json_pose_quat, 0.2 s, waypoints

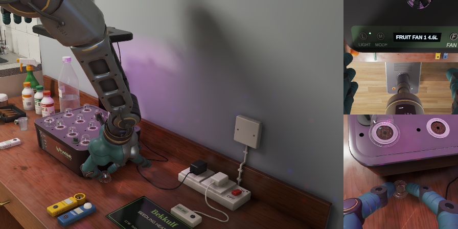R 736 -215 37, 17 53 -83, 98 -17 9, 22, tips 0 -26 232, 37 148 219, 0 24 235, -37 149 220. L 652 36 511, 0 0 -100, 0 -100 0, 202, tips 0 120 232, 37 -117 234, 0 -117 234, -37 -117 234. Camera 124 -1108 676, 67 65 -37, 71 -71 4
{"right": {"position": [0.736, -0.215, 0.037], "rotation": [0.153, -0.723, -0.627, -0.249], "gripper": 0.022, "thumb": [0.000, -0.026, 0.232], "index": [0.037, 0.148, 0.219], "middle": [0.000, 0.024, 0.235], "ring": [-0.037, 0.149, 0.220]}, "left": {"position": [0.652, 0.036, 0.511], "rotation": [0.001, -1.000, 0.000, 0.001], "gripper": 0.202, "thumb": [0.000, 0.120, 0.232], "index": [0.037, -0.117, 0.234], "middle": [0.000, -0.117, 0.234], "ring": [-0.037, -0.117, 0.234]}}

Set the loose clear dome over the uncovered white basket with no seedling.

{"right": {"position": [0.735, -0.218, 0.045], "gripper": 0.007, "thumb": [0.000, -0.023, 0.231], "index": [0.037, 0.146, 0.221], "middle": [0.000, 0.018, 0.233], "ring": [-0.037, 0.154, 0.216]}}
